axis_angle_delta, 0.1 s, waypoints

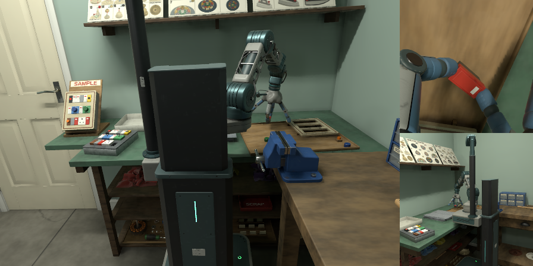R 480 -352 74, 5 12 -99, 93 -37 0, 38, tips 0 -27 156, 111 0 149, 0 30 157, -110 0 148. Base. Camera -894 -99 539, 92 10 -37, 8 -100 -6

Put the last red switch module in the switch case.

position: 0.3 3.0 3.6; rotation: 0.49 0.84 0.25 0.2; gripper: 2.4; thumb: 0.0 2.1 -1.0; index: -0.7 0.0 0.4; middle: 0.0 -3.4 -1.9; ring: 0.7 0.0 0.4
base: 0.0 0.0 0.0
